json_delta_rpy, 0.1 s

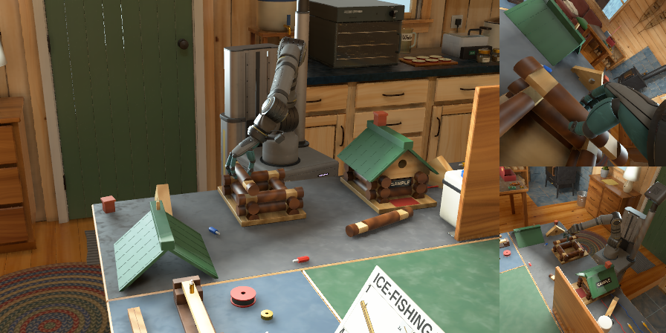R 340 -313 915, 0 0 -100, -21 -98 0, 28, tips 13 19 104, 17 59 105, 3 59 105. Base. Camera 1806 -1110 1573, -82 46 -35, 49 87 0

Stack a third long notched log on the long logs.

{"arm": {"position": {"x": -0.7, "y": 0.3, "z": -2.5}, "grip": 0.16}}
